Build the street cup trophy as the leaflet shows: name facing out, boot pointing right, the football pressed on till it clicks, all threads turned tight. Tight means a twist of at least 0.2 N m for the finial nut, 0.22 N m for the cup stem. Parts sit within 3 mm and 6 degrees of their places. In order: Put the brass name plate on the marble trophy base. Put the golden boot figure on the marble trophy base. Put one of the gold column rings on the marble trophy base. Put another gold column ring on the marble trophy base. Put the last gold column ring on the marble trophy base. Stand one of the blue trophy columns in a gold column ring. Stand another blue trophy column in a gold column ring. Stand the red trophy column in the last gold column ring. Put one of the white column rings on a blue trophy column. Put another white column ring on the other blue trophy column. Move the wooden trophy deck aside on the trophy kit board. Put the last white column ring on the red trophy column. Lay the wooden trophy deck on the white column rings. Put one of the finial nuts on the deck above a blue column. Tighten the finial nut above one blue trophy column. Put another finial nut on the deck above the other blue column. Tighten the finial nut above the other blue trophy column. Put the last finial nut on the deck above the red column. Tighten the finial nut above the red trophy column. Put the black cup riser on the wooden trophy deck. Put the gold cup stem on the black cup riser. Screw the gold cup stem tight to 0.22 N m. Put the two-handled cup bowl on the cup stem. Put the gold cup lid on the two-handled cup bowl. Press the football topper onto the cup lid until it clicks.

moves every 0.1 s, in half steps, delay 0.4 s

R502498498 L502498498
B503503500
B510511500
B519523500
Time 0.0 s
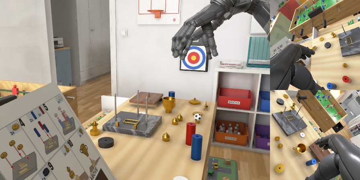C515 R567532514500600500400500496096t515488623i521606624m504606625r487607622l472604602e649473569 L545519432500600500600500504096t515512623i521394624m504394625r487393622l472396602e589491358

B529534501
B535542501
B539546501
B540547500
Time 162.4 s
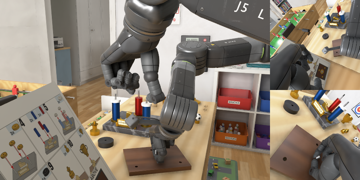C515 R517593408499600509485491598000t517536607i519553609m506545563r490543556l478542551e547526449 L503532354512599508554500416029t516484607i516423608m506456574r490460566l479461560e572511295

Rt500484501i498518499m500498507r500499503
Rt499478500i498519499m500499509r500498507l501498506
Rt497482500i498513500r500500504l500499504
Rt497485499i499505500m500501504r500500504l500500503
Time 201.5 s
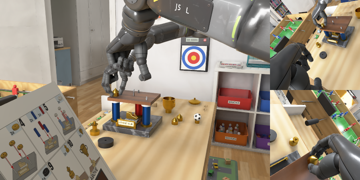C515 R483560474500600500400500506016t515531624i524561625m506563625r490543556l478542551e571498520 L501532395512599508553500415027t516483607i516424608m506456574r490460566l479461560e558507317

R500498498502616498500e438492400
R500498498500616498500t505520494
R500498498500616498500
R501498496500612500500e449530395
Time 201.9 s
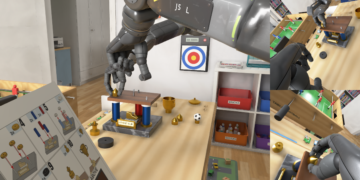C515 R482560474499600500423500564017t514530624i524561625m506563625r490543556l478542551e562495508 L501532395512599508553500415027t516483607i516424608m506456574r490460566l479461560e558507317

R503498497500578498500
R503498497500538498500
R503498497
R503498497498502500500
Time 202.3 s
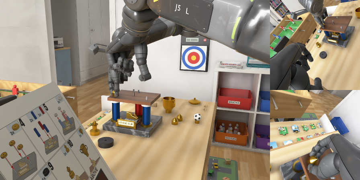C515 R482560474499600501497499600016t514530624i524561625m506563625r490543556l478542551e552497490 L501532395512599508553500415027t516483607i516424608m506456574r490460566l479461560e558508317

hold
hold
R501498496498496500500t502511497i499494498m500495498
R501498496498494500500t500501500i500499500m500499500
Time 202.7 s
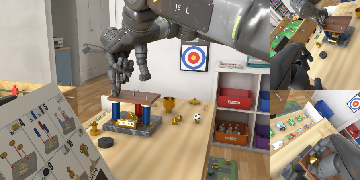C515 R482560474500600501505499600016t515531624i524561625m506563625r490543556l478542551e550499485 L501532395512599508553500415027t516483607i516424608m506456574r490460566l479461560e558507317

R501498496498492500500t500499500i500501500m500501500
R503498497498490498500t500499500i500502500m500501500
R502498498498480498500t500498500i500502500m500502500
R504498501498464498500t500497500i500503500m500502500
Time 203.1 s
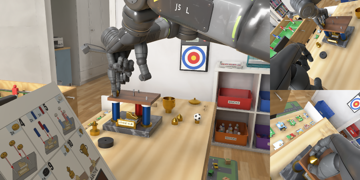C515 R482560474499600501503499600018t514529625i524562625m506564625r490543556l478542551e550498486 L501532395512599508553500415027t516483607i516424608m506456574r490460566l479461560e558507317

R503498503498434500500t500496500i500503500m500504500
R504496501500410500500i500503500m500502500r500499502l500499501e540480578
R504496501500394500500i500503500r500500504l500500503
R502498498500392500500r500499505l500499504e551490585
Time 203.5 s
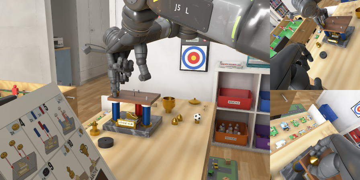C515 R482560474500600500485500599024t514527625i524565625m506567625r490543556l478542551e551497489 L501532395512599508553500415027t516483607i516424608m506456574r490460566l479461560e558507317

R502500498500390500500t501500500r500497505l501497504
R500498498500390500500r500497504l501498505
R500496498498392500500r500498503e547522568
R502498500498394500500r500500502
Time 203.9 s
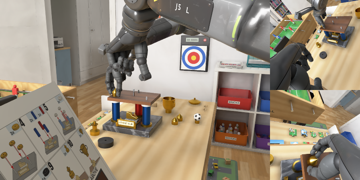C515 R482560474500600500431500573028t514525624i524568625m506569625r490543559l478541554e560494505 L501532395512599508553500415027t516483607i516424608m506456574r490460566l479461560e558507317

R502498500498402500500r500500502l500500502
R502498500500410500500
R500496498500416500500r500500502
R500498498500416500500
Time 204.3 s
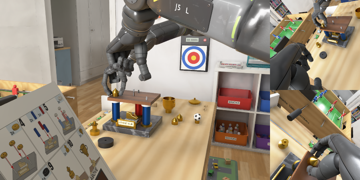C515 R482560474500600501400500500028t515525624i524568625m506568625r490540564l478539558e569497518 L501532395512599508553500415027t516483607i516424608m506456574r490460566l479461560e558507317

R500496498498414500500e483560494
R502498498500408500500e468574479
R504500499500402500500
R504500499500396500500
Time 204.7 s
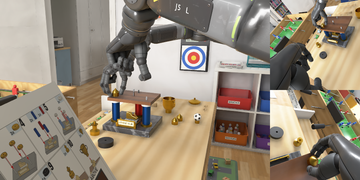C515 R482560474501600501416501446028t515525624i524568625m506568625r490540566l478539560e571504522 L501532395512599508553500415027t516483607i516424608m506456574r490460566l479461560e558508317

R503496497500396502500
R503496495500414502500
R503496495500450500500
R504496499
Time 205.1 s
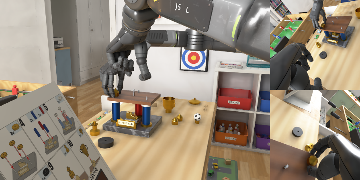C515 R482561474501600501457501410028t515525625i524569625m506568625r490540566l478539560e564515516 L501532395512599508553500415027t516483607i516424608m506456574r490460566l479461560e558507317

hold
hold
hold
hold
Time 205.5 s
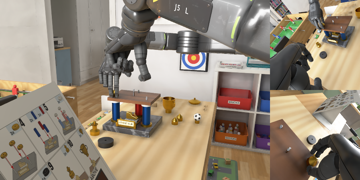C515 R482560473500600500495500400029t515525625i524569625m506568625r490540566l478539560e556516504 L501532395512599508553500415027t516483607i516424608m506456574r490460566l479461560e558507317

R500498498500502502500t500506500i500496500m501495500
R502498500500506502500
R502498500500508500500t500503500i500496500m500495500
R502498498500508500500t500499500i500495500m500495500
R503498497500508500500m500499500
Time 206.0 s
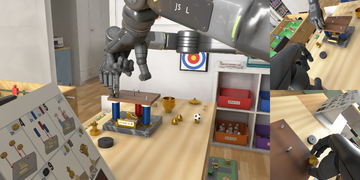C515 R482560474500600500495500400028t515525625i524568625m506568625r490540566l478539560e556516505 L501532395512599508553500415027t516483607i516424608m506456574r490460566l479461560e558507317

R502498498500516500500t501511497i499497499m500496498r500501499l501500499
R502498500500548500500t502523493i499494498m499493496r500500497l501500497
R502496500500580500500t503530489i498491496m499489494e552490571
R502496498500598502500t503525491m499492496r500500497
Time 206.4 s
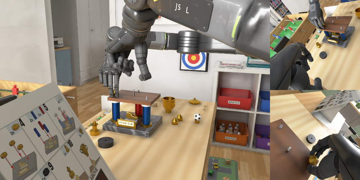C515 R482561474500600500490500400021t515527625i524563625m506562626r490540566l478539560e557517507 L501532395512599508553500415027t516483607i516424608m506456574r490460566l479461560e558507317

R503494497500600502500t503518495i498492497m500494498r500500497l501500497
R501494496500596502500t503517495r500500497
R501496496498592500500t504518494i498491497r500500497e520470519
R501496496498590500500t504523492i498489496m500491496r500500497l500500498
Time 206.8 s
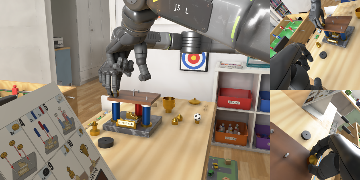C515 R482561474500600501455501410016t514531624i524563625m506560624r490540564l479539557e566515518 L501532396512599508553500415027t516483607i516424608m506456574r490460566l479461560e558507317

R501496496500590500500t505526490i498488496m500491496l500500498
R501496496500590500500r500501497l500501498
R499496496500596500500
R499496496500606500500l500501499
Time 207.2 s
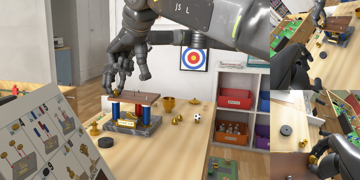C515 R482561474500600500408500461016t514531624i523563625m506560624r490540560l479539554e572510524 L501532395512599508553500415027t516483607i516424608m506456574r490460566l479461560e558508317

R498494498502612500500
R498494498502616500500r499501499l500501499e439486423
R498494498502616500500
R498494500502616500500
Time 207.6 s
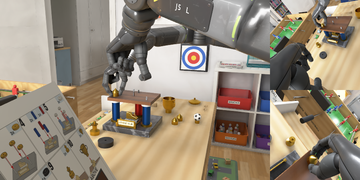C515 R483561474500600499403500522016t513531624i523563625m506560624r490540557l479540552e568507519 L501532395512599508553500415027t516483607i516424608m506456574r490460566l479461560e558507317

R500494500500616500500t508526490r500502499e440508399
R500494500500616500500
R500494498500598500500
R500494498500558498500
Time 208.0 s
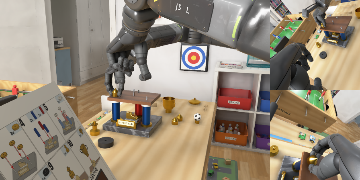C515 R483561474500600500437500578016t512530624i523562624m506561624r490541556l478541551e557505505 L501532395512599508553500415027t516483607i516424608m506456574r490460566l479461560e558507317

hold
Rt510526490m499489495l500501500
hold
Rt508521493i499491497m500491496
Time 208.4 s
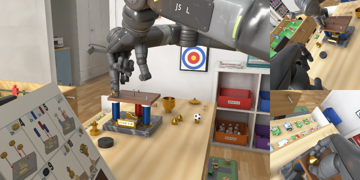C515 R483561474499600500503500600016t512531624i523562625m506561625r490543556l478541551e550508489 L501532395512599508553500415027t516483607i516424608m506456574r490460566l479461560e558507317

R500494502500498500500t502508498i500496499m501497499l500499500
R500494502500496500500t499500500i500499500m501501500
R500494502500494500500t499499500i500501500m500502500
R500496500500492500500t500499500i500502500m500502500
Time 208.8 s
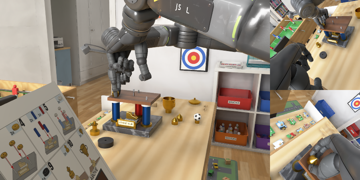C515 R483561474500600500504500600016t513531624i523563625m505561624r490543556l478542551e549508489 L501532395512599508553500415027t516483607i516424608m506456574r490460566l479461560e558507317

R502496498500480498500t501499500i500503500m500502500
R504498499500466498500t501497499i500504500m500504500e512490527
R504498501498438498500i500502500m500504500
R502498500498412500500
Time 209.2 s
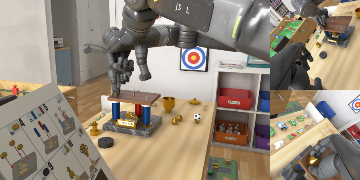C515 R482561474499600500501500600020t511528624i523563625m506563625r490543556l478541551e550508490 L501532395512599508553500415027t516483607i516424608m506456574r490460566l479461560e558507317

R502496500500396500500t501499500m500502500r500498504l501499504e547490586
R502498498500390500500t502500501i500501500r500499504l501499503
R502498498500390500500t502500501r500498507l500500505
R502498498500390500500t502500501l500499504e555510574
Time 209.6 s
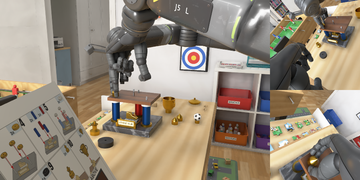C515 R482561474500600500472500596027t512525623i523567625m506567625r490543556l478541551e554506499 L501532395512599508553500415027t516483607i516424608m506456574r490460566l479461560e558507317

R502498498500390500500i500501500r500500504l500500503
R502498498498390500500r500500502
R502498498498398500500r500500502l501500502
R500496500498406502500
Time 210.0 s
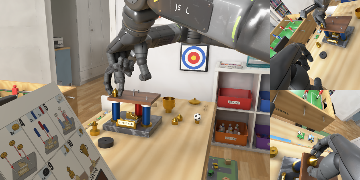C515 R482561474500600500415500553028t514525624i523568625m506568625r490541561l478540555e564506515 L501532395512599508553500415027t516483607i516424608m506456574r490460566l479461560e558507317

R500496500498412502500r500500502e505514507
R500498500500412500500l500499501
R500496498500412500500
R503498497500404500500e464546468
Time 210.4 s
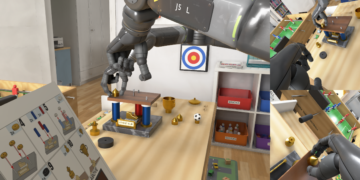C515 R482561474500600501401500485029t515525625i523568625m506568625r490541565l478540558e572510523 L501532395512599508553500415027t516483607i516424608m506456574r490460566l479461560e558507317

R503498497500398500500
R505500497500396500500
R503496497500398502500
R505496497500420502500
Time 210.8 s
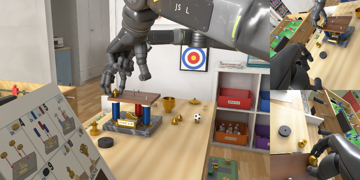C515 R482560474500600500432500427029t515525625i523569625m506568625r490541566l478539560e569514521 L501532395512599508553500415027t516483607i516424608m506456574r490460566l479461560e558507317

R505496497500458500500
hold
hold
hold
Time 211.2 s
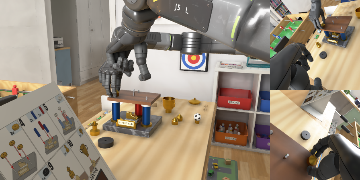C515 R482561474500600500484500401029t515525625i523569625m506568625r490541566l478539560e557518507 L501532395512599508553500415027t516483607i516424608m506456574r490460566l479461560e558507317

hold
Rt500502500i500501501
R500498498502502502500t500506500i500496501m500496501
R500498498502506502500
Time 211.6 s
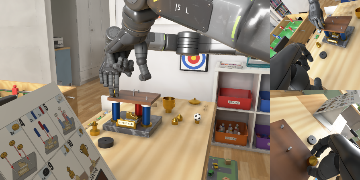C515 R483560474500600500495500400029t515525625i523569625m506568625r490541566l478539560e556518504 L501532395512599508553500415027t516483607i516424608m506456574r490460566l479461560e558507317

R502498498502508500500t500503500i500494500m500496501
R504498499500508500500m500497499
R503498497500508500500t501508498i500496499m500497499r500500499l501500499
R502498498500516500500t502516495i499493497m500494497r500500497l501500497
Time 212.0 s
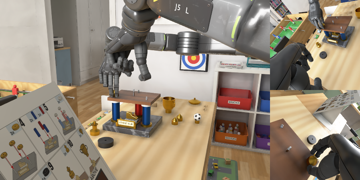C515 R482561474499600500494500400023t515527625i523566626m506566626r490541566l478539560e556518505 L501532395512599508553500415027t516483607i516424608m506456574r490460566l479461560e558507317

R502496498500548500500t502516495e532496548
R502496498500580500500t503519494i499492497m500494497r500500497
R503496497500598502500t503519494i499491497r500500497l501501497
R501496496500598502500t503519494i499490497m500493497
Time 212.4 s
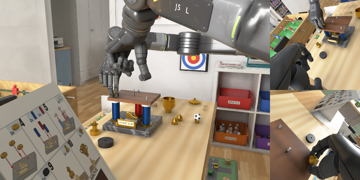C515 R482561474500600501487501401018t514529624i524563625m506562625r490541565l479539559e558518507 L501532395512599508553500415027t516483607i516424608m506456574r490460566l479461560e558507317

R501494496498596502500t503521493i498489497r500500497e537474537
R501494496498594502500t504523492i498488497m499491497r500500497l500500498
R501496496500594502500t505526490i498487496m499490496l500500498
R501496496500594502500r500501497l500500498
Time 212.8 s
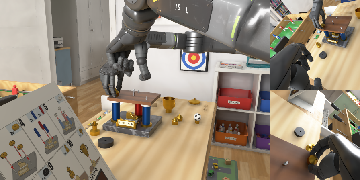C515 R482561474500600501435501424016t514531624i524563625m506561624r490540561l479540555e568516521 L501532396512599508553500415027t516483607i516424608m506456574r490460566l479461560e558507317

R499496496500598500500m500491496l500501498
R499496496500604500500t506526490
R498496498500610500500
R498496498502616500500t507526490r499501499l500501499
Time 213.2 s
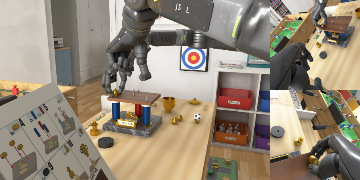C515 R482561474500600500403500476015t513531624i524562625m506561624r490541558l479540553e572511524 L501532395512599508553500415027t516483607i516424608m506456574r490460566l479461560e558507317

R498496498502618500500
R498494498502616500500e436492410
R498494500502616500500t507525491i497489496m500492496r500501499
R498494500502616500500
